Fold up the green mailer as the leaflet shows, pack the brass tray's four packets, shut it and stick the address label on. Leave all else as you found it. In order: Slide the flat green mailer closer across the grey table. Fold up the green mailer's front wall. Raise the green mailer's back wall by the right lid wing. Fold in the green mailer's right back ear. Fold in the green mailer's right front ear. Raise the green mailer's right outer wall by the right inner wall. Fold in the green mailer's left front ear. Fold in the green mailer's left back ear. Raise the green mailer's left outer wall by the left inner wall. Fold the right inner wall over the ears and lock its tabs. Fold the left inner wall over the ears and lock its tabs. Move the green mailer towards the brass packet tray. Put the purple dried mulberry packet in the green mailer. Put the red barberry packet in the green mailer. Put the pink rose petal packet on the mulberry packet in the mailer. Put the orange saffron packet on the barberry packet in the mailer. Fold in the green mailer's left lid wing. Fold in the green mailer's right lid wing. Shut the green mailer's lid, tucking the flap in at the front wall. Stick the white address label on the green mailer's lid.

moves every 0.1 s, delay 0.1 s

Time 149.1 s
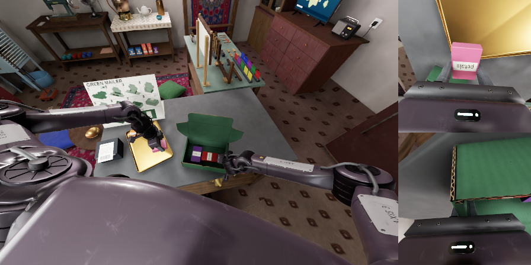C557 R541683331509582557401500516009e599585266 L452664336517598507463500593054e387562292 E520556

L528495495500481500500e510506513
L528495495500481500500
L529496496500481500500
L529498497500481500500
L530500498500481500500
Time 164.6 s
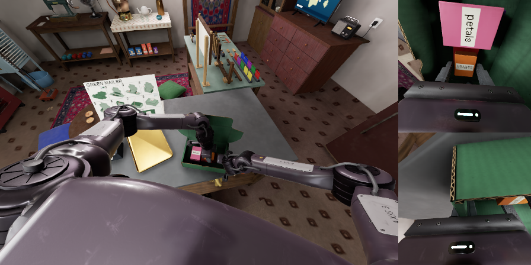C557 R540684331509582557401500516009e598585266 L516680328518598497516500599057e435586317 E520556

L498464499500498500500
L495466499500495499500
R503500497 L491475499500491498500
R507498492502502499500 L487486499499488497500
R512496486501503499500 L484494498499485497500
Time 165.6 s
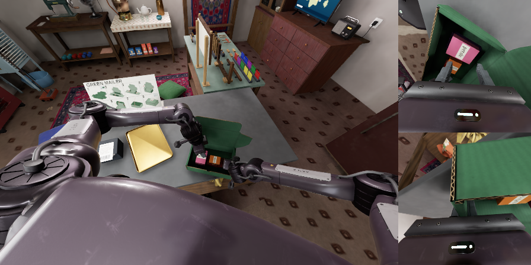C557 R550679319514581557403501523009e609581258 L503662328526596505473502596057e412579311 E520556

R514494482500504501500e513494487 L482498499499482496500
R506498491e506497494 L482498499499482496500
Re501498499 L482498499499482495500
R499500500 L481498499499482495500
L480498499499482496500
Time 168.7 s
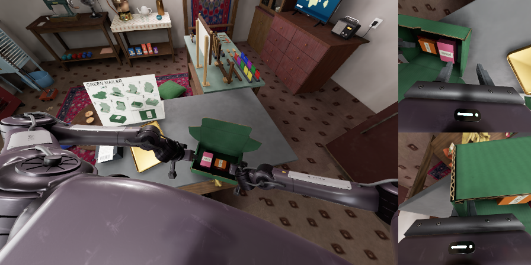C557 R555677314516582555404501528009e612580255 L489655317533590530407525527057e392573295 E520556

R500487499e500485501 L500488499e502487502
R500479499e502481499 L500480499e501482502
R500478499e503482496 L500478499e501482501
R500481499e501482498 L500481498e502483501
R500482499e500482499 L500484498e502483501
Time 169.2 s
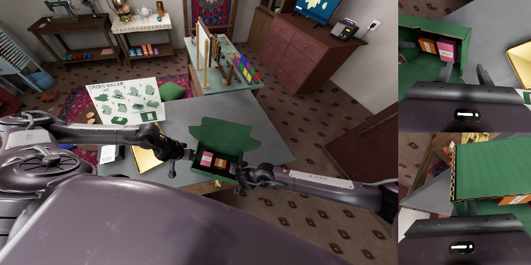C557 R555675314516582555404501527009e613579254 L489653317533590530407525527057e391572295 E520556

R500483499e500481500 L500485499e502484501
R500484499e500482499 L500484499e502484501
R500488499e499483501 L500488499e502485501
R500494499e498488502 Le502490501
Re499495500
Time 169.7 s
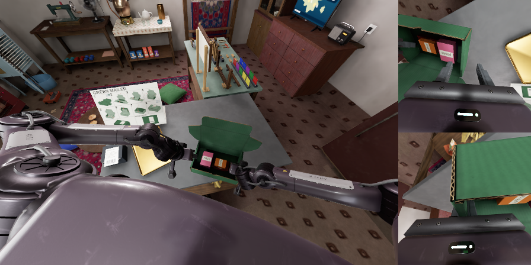C557 R555676314516582555404501528009e612579255 L489655317533590530407525527057e392572295 E520556

hold
hold
hold
B500499502
B501496510
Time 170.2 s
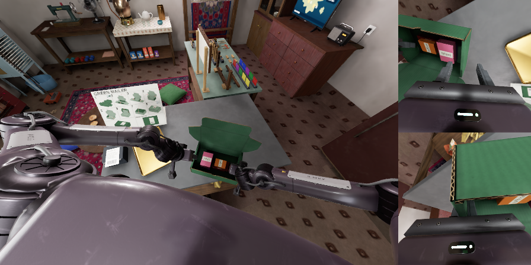C557 R555677314516582555404501528009e612580255 L489656317533590529407525527057e392572295 E520556

B503490524
B506483539
B508477551
R502501499 B509474560
B510471567
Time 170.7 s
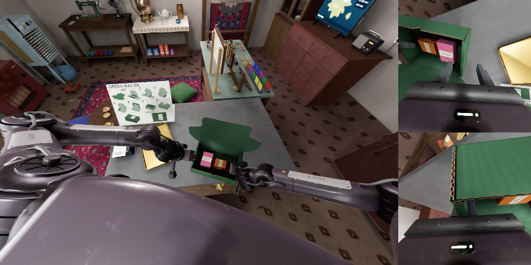C557 R556677314516582555404501528009e613579255 L489656317533590529407525527057e392573295 E520556

B511470570
B511470570
B511472568
B510474561
L509502504500500501500 B508478550
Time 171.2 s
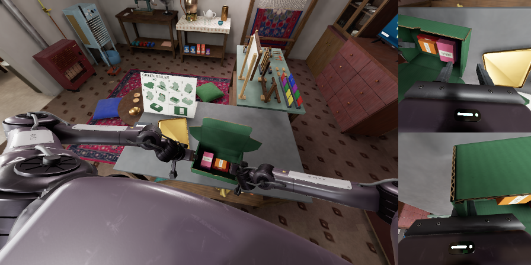C556 R558677315517582555404501527009e616579257 L492656318533590530407525527057e397574298 E520556

B506483538
B503490524
hold
hold
hold
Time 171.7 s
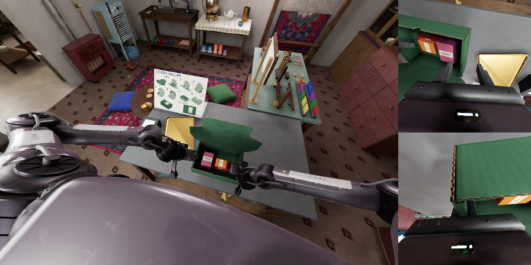C556 R557677315517582555404501528009e615580257 L491656318533590530407525527057e396574297 E520556

hold
hold
hold
hold
hold
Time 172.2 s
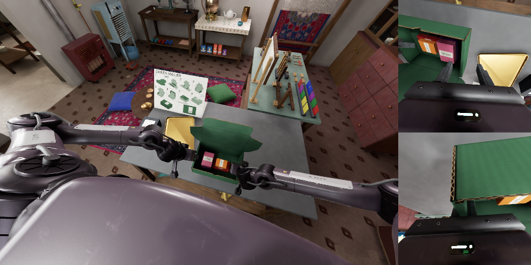C556 R558677315516582555404501528009e616579256 L492656318532590530407525527057e396574298 E520556

R501512501 L499506506503506497503
R502523502 L496510511506513495500
R501527501 L493511514508515494500
R501526501e488508509 L493511514508515493500
R501526501e487509509 L493512514508515493500
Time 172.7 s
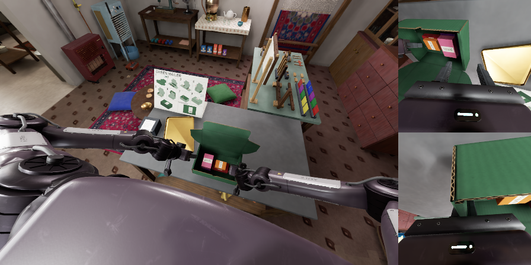C556 R558686315517582555404501528009e613582258 L489659323544584531415528545060e391570293 E520556

R501525502500499502500e488510507 L493511514508515493500
R501525501e488511505 L493511513508515493500
R502524501e488511505 L493511512508515493500
R501520501 L494511512508515493500
R501515500 L493512512508515494500
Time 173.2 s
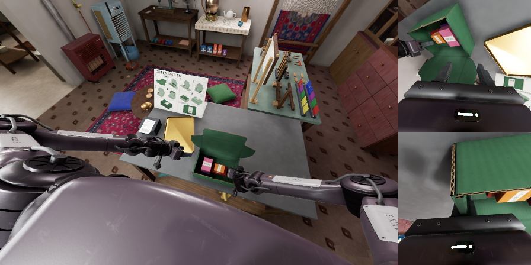C556 R558700316515582555404500527009e606588262 L484665330565571527439529574060e388567289 E520556

L493511512508515494500
R502508499 L494511512508515494500
L495510513507514494500
L496509514507514494500
L498508517507514493500
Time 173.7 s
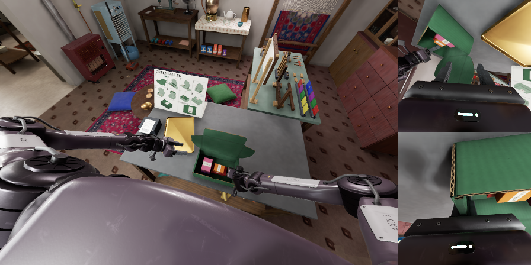C556 R558700317515582555404499527009e606588262 L480670337579559516465522591060e391571292 E520556

L502507522508515493500
L508504530508516494500
L513501536508516494500
L516498539508515493500
L517498538507514494500
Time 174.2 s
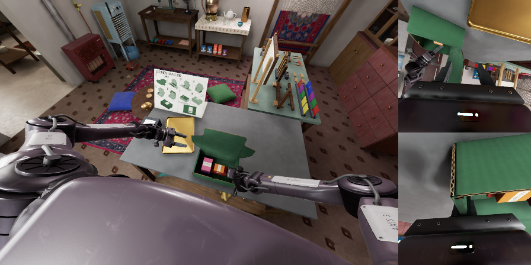C556 R558700317515582555404499527009e606588262 L484671353589546499496509600060e404581302 E520556

L518499534507513495500
L520499527506512495500
L523500510504507497500
L525501493501503500500
L514502478500502501500
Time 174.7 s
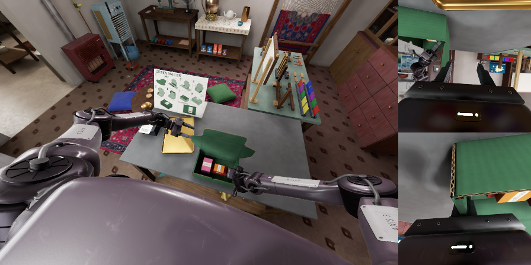C556 R558700316515582555404499527009e606588261 L495670361591540487514500599060e419585312 E520556

L504502471500503500500
L502503468500504500500e483492495
L509502468500506500500
L519502471499507500500
L525502475499507500500
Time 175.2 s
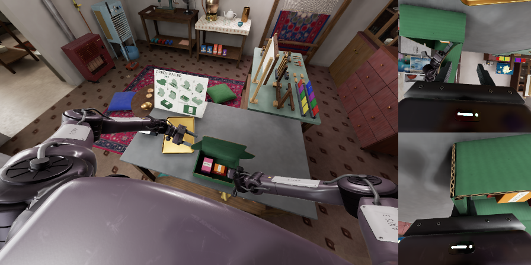C556 R559700317514582555404499527009e606588262 L499670345589541479523500597060e414583310 E520556

L519502485
hold
R502508499
hold
hold
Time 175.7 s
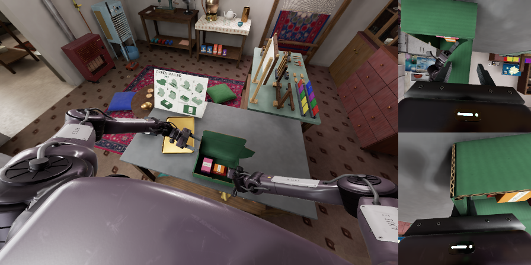C556 R558700317515582555404499526009e606588262 L503671341588541476527500596060e415583311 E520556

L516501500500500500460
L527501498500500500460
L531501500500500500460
L527501505
L517501506500500501461
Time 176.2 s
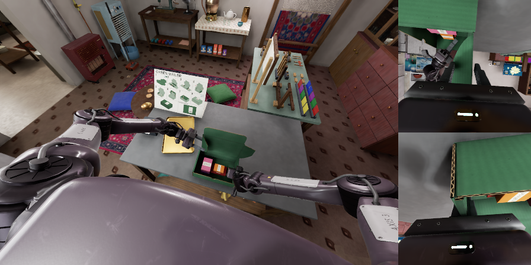C556 R558700317515582556404499527009e606588262 L514670341588540475527500596032e421586312 E520556

hold
R502508499500500500500
L501502501
hold
hold
L501502501500499500497
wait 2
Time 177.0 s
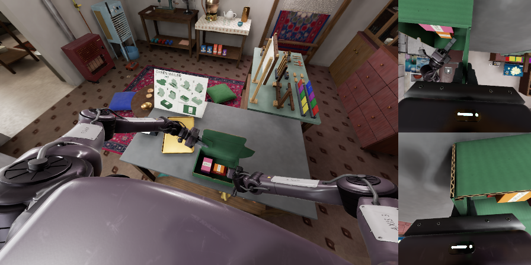C556 R558700317515582556404499527009e606588262 L515670342588541475528500596008e422586313 E520556

L502502502
hold
R501502501500500501500
hold
L502502501500499500500
hold
R501501500
hold
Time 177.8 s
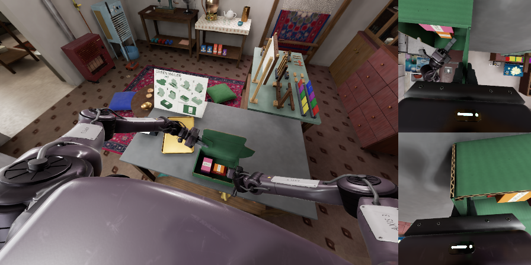C556 R558700316515582556404499527009e606588261 L515670341588541475528500596008e422586312 E520556

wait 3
R501502501500500500540
R501502501500500500540
R501502500500500500540
R501501500500501501540
R501502500500501501537
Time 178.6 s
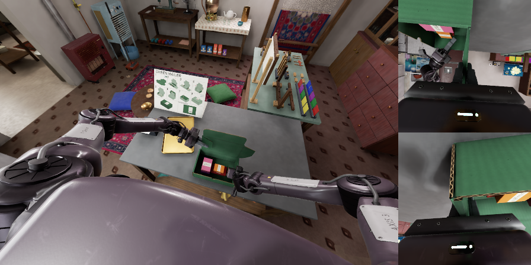C556 R558700317515582556404500526030e606588261 L515670341588541475527500596008e421586312 E520556

R501503500500500500500
hold
hold
hold
hold
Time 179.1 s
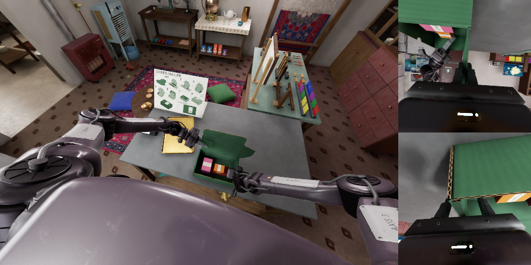C556 R558700316515582556404499527060e605589261 L515670341588541475527500596008e421586312 E520556

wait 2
R501498497
R500493490
R499486485499500499500
R496477481 L501502501
R496471481500500500500e513487495
